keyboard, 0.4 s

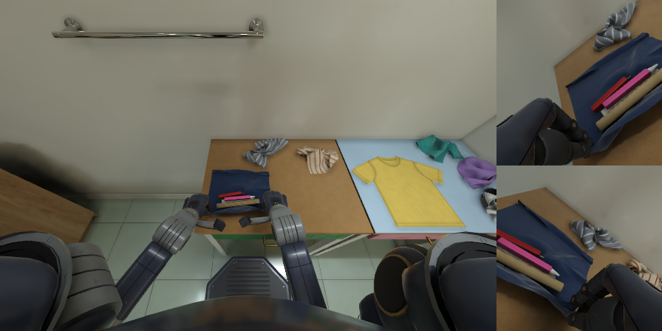R 71 607 231, -4 100 7, 0 -7 100, 0, tips 15 39 126, 25 51 126, 6 49 127, -10 43 56, -22 42 51. L -155 611 222, 4 100 7, 1 7 -100, 0, tips 16 -43 126, 25 -50 126, 7 -48 126, -10 -43 56, -22 -42 51. Base. Head 0 54. Camera 1447, 0 81 58, 100 0 0

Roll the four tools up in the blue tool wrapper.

R> f11 s16 i3 L> f10 s15 i2
